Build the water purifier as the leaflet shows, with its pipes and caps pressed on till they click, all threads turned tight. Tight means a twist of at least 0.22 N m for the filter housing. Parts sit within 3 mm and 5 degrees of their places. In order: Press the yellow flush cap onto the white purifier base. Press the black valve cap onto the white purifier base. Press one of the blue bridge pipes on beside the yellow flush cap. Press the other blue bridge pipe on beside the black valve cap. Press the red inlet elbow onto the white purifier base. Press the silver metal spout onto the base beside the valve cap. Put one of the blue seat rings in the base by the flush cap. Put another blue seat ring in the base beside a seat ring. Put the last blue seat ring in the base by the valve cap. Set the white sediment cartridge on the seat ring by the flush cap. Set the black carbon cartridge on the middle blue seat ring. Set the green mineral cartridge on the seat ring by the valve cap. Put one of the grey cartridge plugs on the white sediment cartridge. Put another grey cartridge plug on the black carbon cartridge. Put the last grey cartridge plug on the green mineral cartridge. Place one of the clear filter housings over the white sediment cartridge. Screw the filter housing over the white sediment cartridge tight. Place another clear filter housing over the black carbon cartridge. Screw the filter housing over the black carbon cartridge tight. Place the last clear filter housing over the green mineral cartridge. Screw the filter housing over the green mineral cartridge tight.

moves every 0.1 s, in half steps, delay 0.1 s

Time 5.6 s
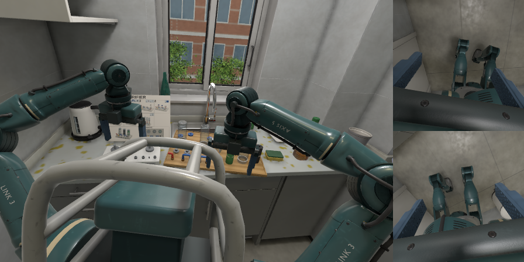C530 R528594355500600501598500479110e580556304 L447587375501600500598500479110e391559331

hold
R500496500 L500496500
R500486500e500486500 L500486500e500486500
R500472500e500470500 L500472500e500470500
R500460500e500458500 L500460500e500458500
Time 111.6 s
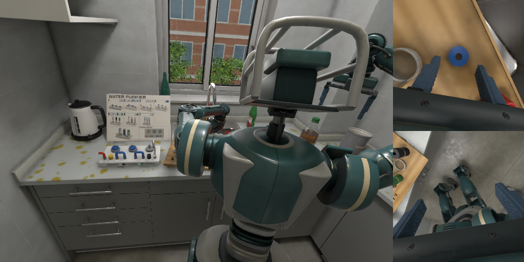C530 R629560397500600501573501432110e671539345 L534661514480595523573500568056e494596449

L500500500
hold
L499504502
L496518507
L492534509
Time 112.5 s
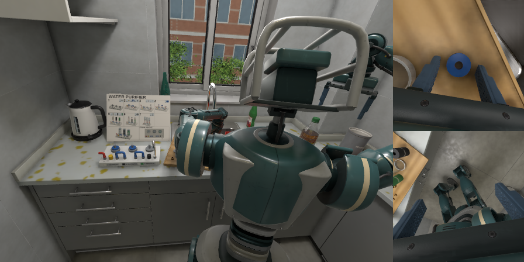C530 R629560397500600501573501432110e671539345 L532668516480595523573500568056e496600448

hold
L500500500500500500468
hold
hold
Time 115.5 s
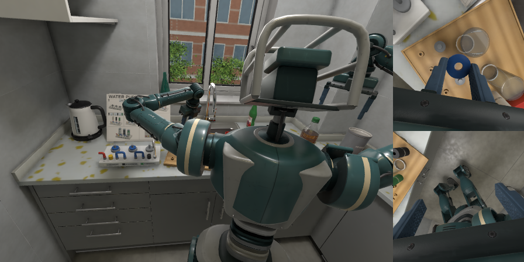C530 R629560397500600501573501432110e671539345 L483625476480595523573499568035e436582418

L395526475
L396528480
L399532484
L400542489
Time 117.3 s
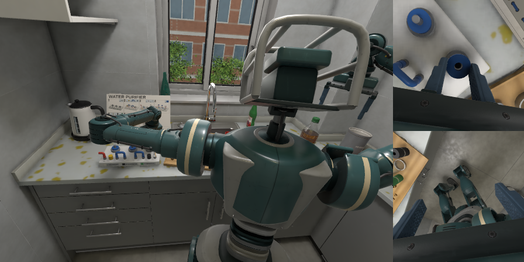C530 R629560397500600501573501432110e671539345 L440653470479595523573499568035e423586390

L501530498
L500528500
L500522500
hold
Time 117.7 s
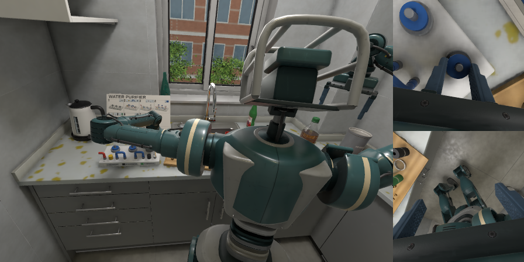C530 R629560397500600501573501432110e671539345 L440659470479595524573499568035e423587391

L502504501
hold
hold
L500502500500500500517
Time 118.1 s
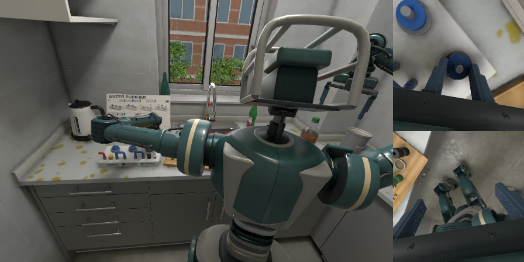C530 R629560397500600501573501432110e671539345 L440659470479595524573499568034e423587391

hold
hold
hold
hold
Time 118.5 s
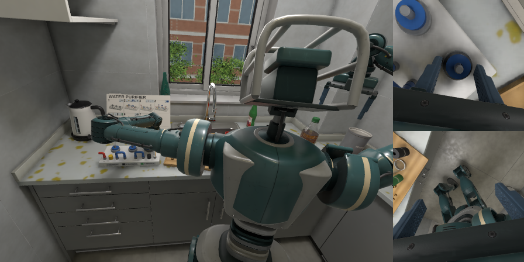C530 R629560397500600501573501432110e671539345 L440660470479595524573499568051e423587391

hold
L504476498500500500509
L507450495
L516424493498500499500
L528410491
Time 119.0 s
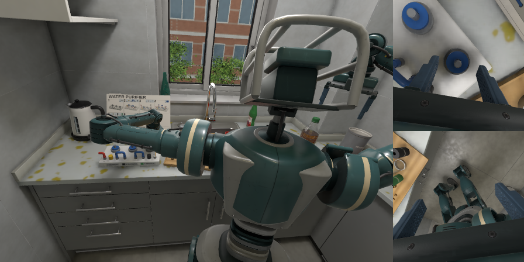C530 R629560397500600501573501432110e671539345 L442650469479595524573499568060e423586389

L549412486497500498500
L570424482495500497500
L589442481494500494500
L599458483492500493500
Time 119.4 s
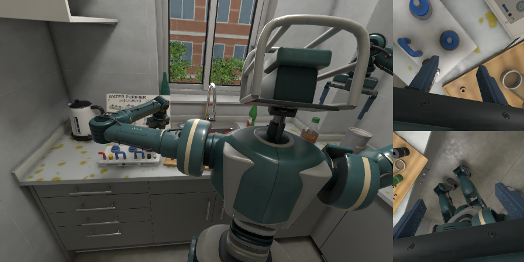C530 R629560397500600501573501432110e671539345 L456634466482596521573499568060e424585393

L606474487492500493500
Re501500498 L609486490492500493500e530488572
L610498496492500493500
L611500503492500493500
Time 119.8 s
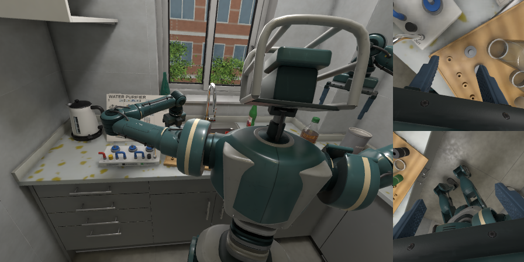C530 R629560397500600501573501432110e671539345 L479630464487598516573499568060e430584408

L613506507492500493500
L610504512492500493500
L609504518492500493500e568492580
L608502524493500492500e574488572
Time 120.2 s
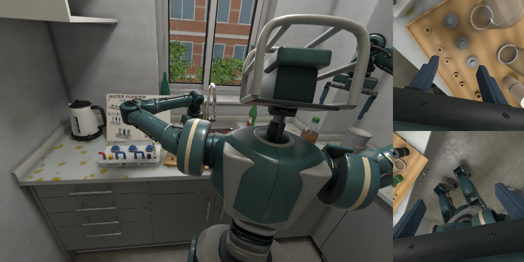C530 R629560397500600501573501432110e671539345 L505631468492599509573500568060e443582426

L605504530493500492500
L602504535492500493500
L597504539492500493500
L595510543495502493500
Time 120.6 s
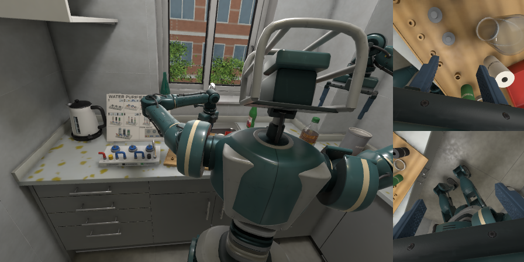C530 R629560397500600501573501432110e671540345 L527632475496600503573500568060e460581439

L592516548495502493500
L588522548495500493500
L567528540496500495500
L540532527
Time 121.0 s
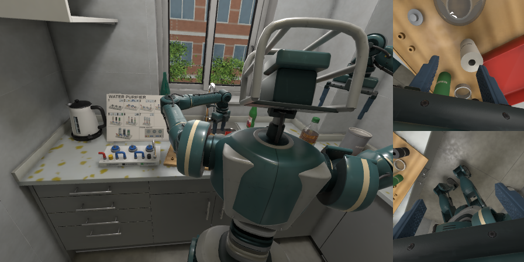C530 R629560397500600501573501432110e671540345 L543637484500600499573501568060e478584447

L517522514501500498500
hold
L499500502
hold
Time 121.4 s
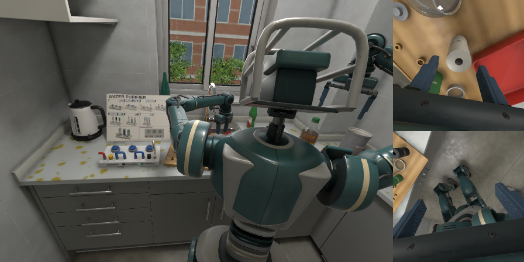C530 R629560397500600501573501432110e671540345 L544639486501600500573500568060e480585447

hold
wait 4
L499516502
L499534502
L500544500
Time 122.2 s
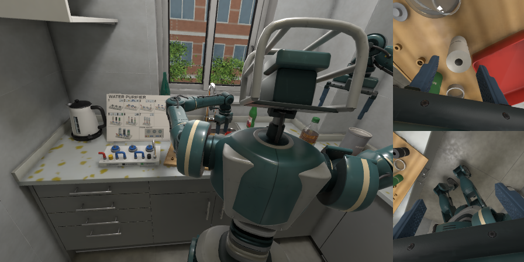C530 R629560397500600501573501432110e671540345 L544643486501600500573500568060e480587447

L501542498
L500532500
L500522500
L500510500
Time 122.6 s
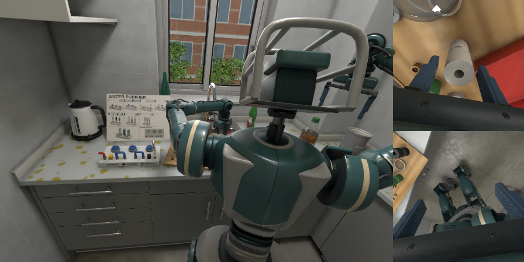C530 R629560397500600501573501432110e671540345 L544650486501600500573500568060e480590447

hold
hold
L500500500500500500470
hold
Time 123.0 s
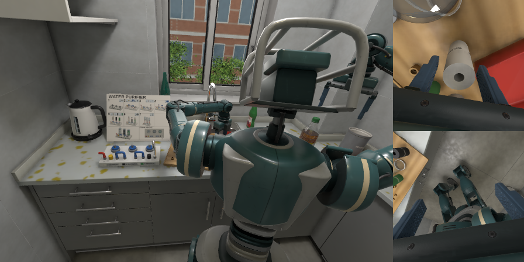C530 R629560397500600501573501432110e671540345 L544650486501600500573500568060e480591447

hold
hold
hold
hold
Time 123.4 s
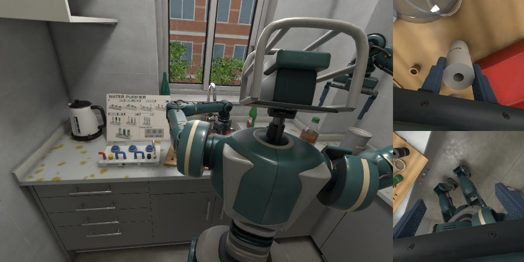C530 R629560397500600501573501432110e671540345 L544650486500600500573500568040e480591447

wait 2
L492478498
L479456493
L452446480
L426450468e425472474
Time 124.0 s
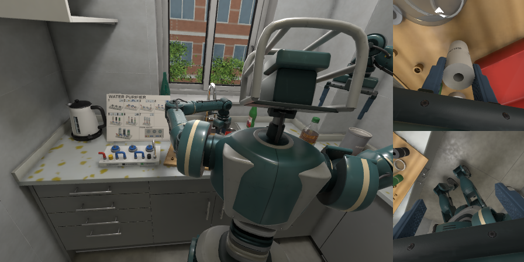C530 R629560397500600501573501432110e671540345 L539643484501600500573499568040e475588446

L409460462
L403472461
L398480461
L394484463
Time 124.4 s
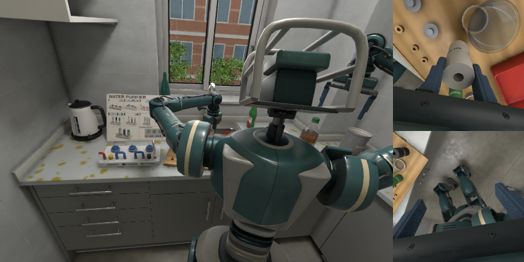C530 R629560397500600501573501432110e671540345 L519636475501600500573499568040e456585436

L395486466
L393488469
L392490471
L391490473
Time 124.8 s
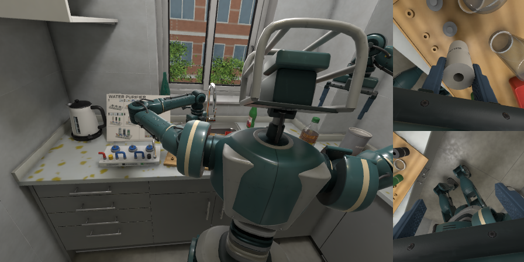C530 R629560397500600501573501432110e671540345 L500634469501600500573499568040e439585422

L392490476
L392488480
L393488483
L391488486
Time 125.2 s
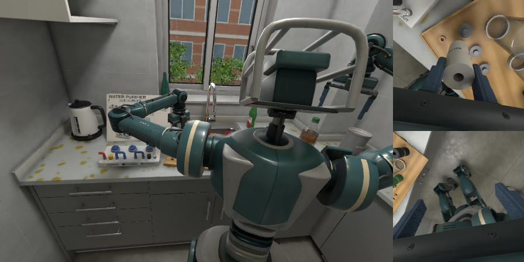C530 R629560397500600501573501432110e671540345 L477632464501600500573499568040e428586405

L390490488
L390488491
L389488492
L390488495
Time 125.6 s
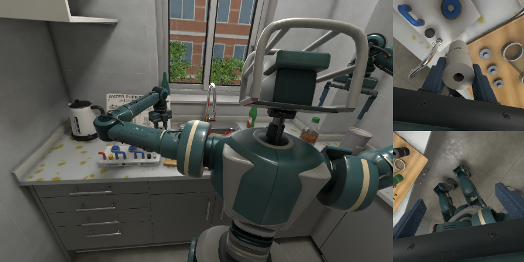C530 R629560397500600501573501432110e671540345 L451629461501600500573499568040e424586392

L390490500
L391490502
L390490504
L389490506
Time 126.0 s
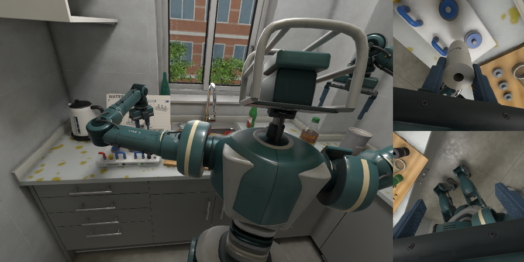C530 R629560397500600501573501432110e671540345 L430627461501600501573499568040e422586388

L389494509
L389500513
L394510516
L403522516
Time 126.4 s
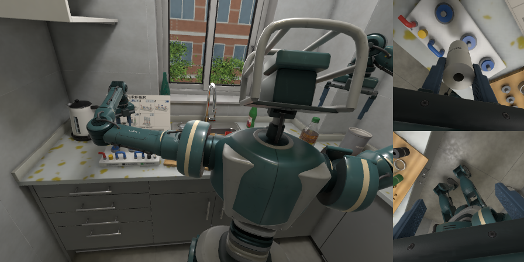C530 R629560397500600501573501432110e671540345 L404627462501600501573499568040e423586392

L428534514
L457538510
L483526506
hold
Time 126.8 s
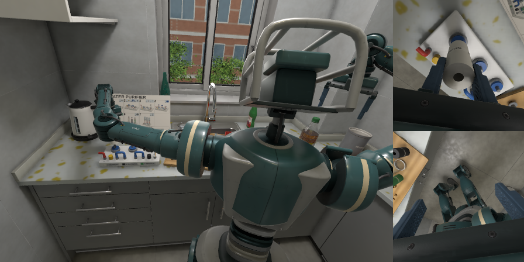C530 R629560397500600501573501432110e671540345 L393633464501600501573499568040e425587397

hold
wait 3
L502500501
L502502501
hold
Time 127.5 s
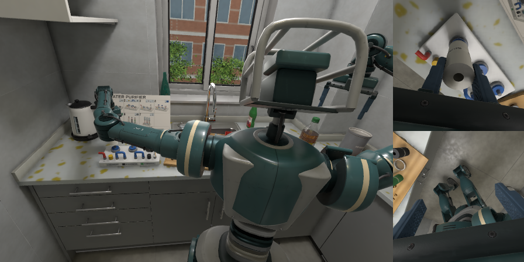C530 R629560397500600501573501432110e671540345 L393634464500600501573499568040e425587397

hold
hold
L501514498
L504526498
L501530498
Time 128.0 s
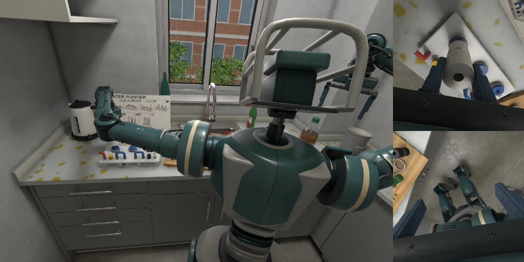C530 R629560397500600501573501432110e671540345 L393636464500600501573499568040e425587396

L500526500
L500516500
hold
hold
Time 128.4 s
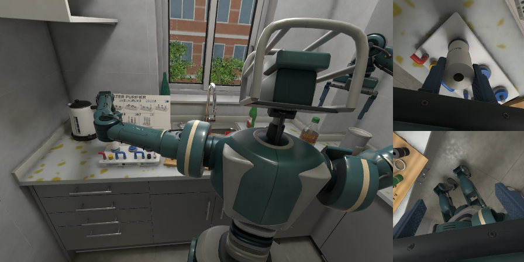C530 R629560397500600501573501432110e671540345 L393640464500600501573499568040e425587396

L500502500500500500515
hold
L500502500
hold
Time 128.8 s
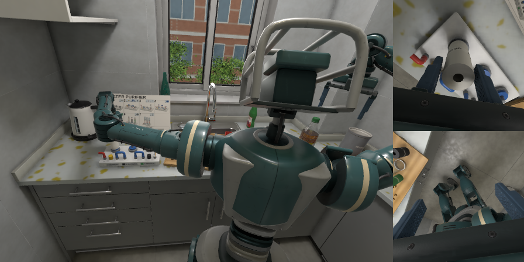C530 R629560397500600501573501432110e671540345 L393640464500600501573499568055e425587396

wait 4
L500498500
hold
hold
hold
L500474500
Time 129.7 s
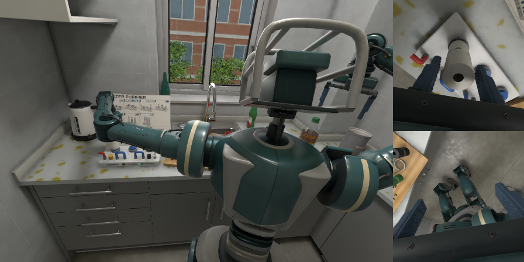C530 R629560397500600501573501432110e671540345 L393640464500600501573499568055e425587396

L504450500500500500505
L528436500
L558438499
L584454497
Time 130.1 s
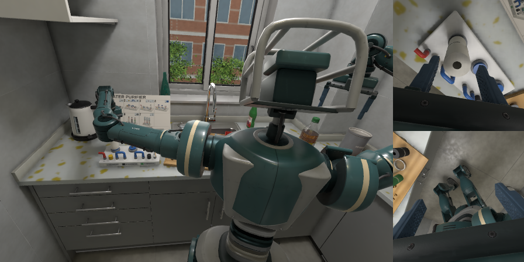C530 R629560397500600501573501432110e671540345 L397630464500600501573499568060e424586394

L600472497
L608486497
L610490496
L610494496
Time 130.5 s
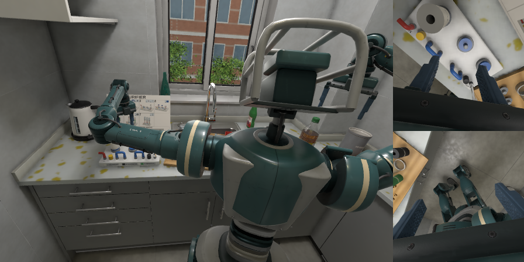C530 R629560397500600501573501432110e671540345 L418624464499600501573500568060e423586391

L612498497
L615500496
L617498497
L615496496
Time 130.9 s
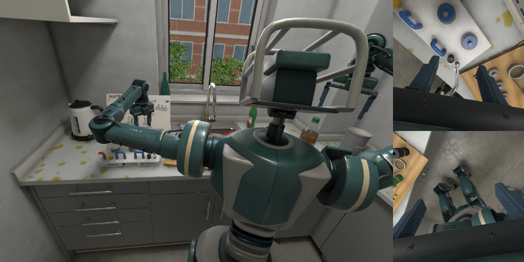C530 R629560397500600501573501432110e671540345 L442623463500600501573500568060e424586394

L615498496
L615498496
Re500500500 L614496498e524498555
L614496498
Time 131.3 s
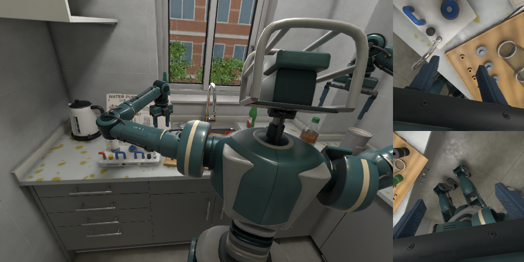C530 R629560397500600501573501432110e671540345 L469622463500600500573500568060e428586404

L614496498
L613498495
L612496497
L612496497
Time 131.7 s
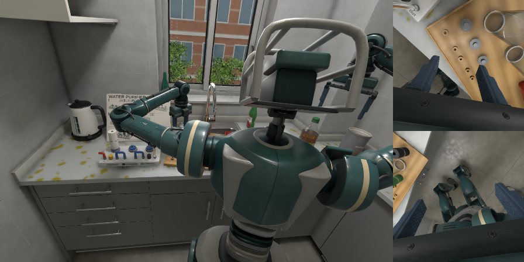C530 R629560397500600501573501432110e671540345 L494621463500600500573500568060e437586419

L612496497
L612496497e570492567
L612496497e578488565
L615496496e583490561
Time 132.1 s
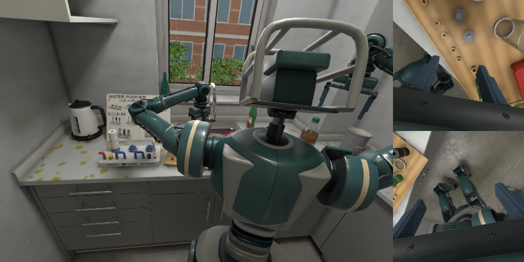C530 R629560397500600501573501432110e671540345 L518621462500600500573500568060e452585434

L614496498
L615498496
L612498497e593476539
L612496497e595466531
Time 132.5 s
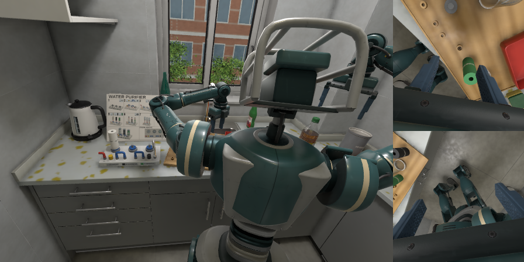C530 R629560397500600501573501432110e671540345 L539620462500600499573501568060e472582444

L612494497e601472525
L613496495
L612498497
L612496497
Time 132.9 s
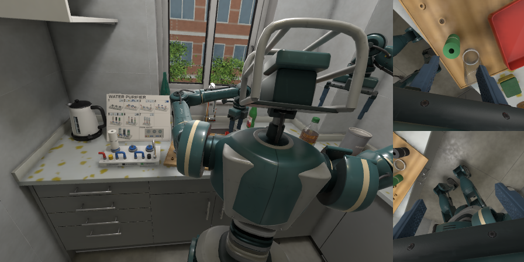C530 R629560397500600501573501432110e671540345 L566619461500600499573501568060e494578449

L612498497
L609510498
L602530498
L576560499e568524486
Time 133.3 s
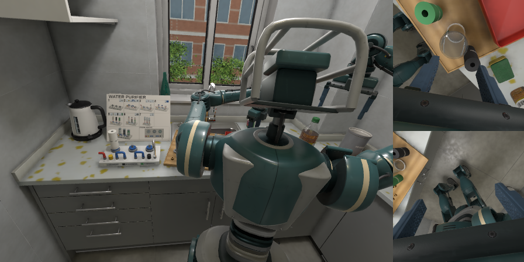C530 R629560397500600501573501432110e671540345 L589622461500600499573501568060e517579447

L550584501e544536491
L524582502e514540496
L506566501e502536501
L500536500e493520501
